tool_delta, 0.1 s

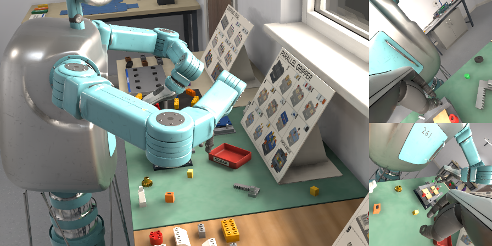R 14 639 1216, 0 100 0, -48 0 88, 11, tips 15 28 125, 15 66 125, 6 44 74. L -138 674 1442, -9 100 0, 99 8 15, 0, tips 15 -37 124, 16 -55 126, 7 -45 63. Base. Camera 773, -3 42 91, 100 6 0

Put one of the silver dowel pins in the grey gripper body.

R500500500500500500501t500500500i500500500m500500500 L500501505500500500500t501492498i501508497m500501501
